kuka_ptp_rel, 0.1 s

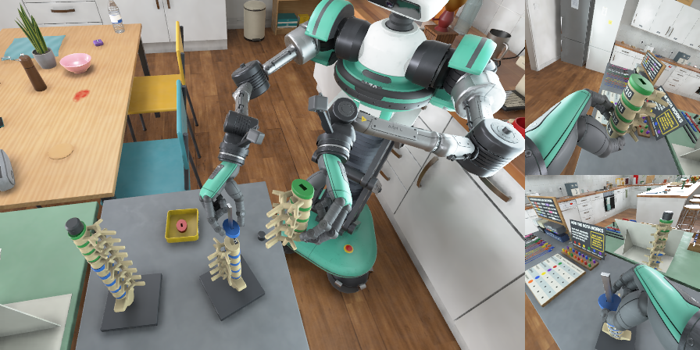R joints 71 24 -54 73 42 -57 77, 709 -50 1048, 24 60 -76, 93 -37 0, 17, tips 16 24 124, 15 69 126, 7 44 66, -10 42 59, -21 41 53. L joints 93 25 -78 85 24 -89 141, 692 98 1168, 77 -25 -58, -35 -94 -5, 37, tips 15 -20 125, 24 -72 125, 6 -71 125, -10 -43 56, -22 -42 51. Torso joints 286. Base. Camera 983 212 1621, -56 -38 -74, -59 80 4

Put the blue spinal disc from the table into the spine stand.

R: PTP_REL {A1 -1.19, A2 -0.08, A3 -0.15, A4 -0.43, A5 -0.73, A6 1.32, A7 0.04}
R: GRIP(2.4)
L: GRIP(21.5)
